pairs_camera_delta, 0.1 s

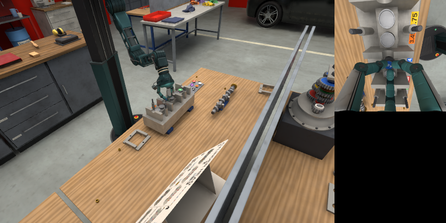R -2 -83 1088, 9 77 63, -36 -56 74, 13, tips 0 -16 151, 11 6 150, -14 8 151. Base. Camera 799, -6 -76 -65

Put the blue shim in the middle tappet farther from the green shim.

position x=+0 y=+4 z=+3 grip=-13 thumb thumb_x=+0 thumb_y=+6 thumb_z=-3 index index_x=-8 index_y=-5 index_z=-5 middle middle_x=+8 middle_y=-5 middle_z=-4 | base forward=+0 left=+0 turn_left=+0.0
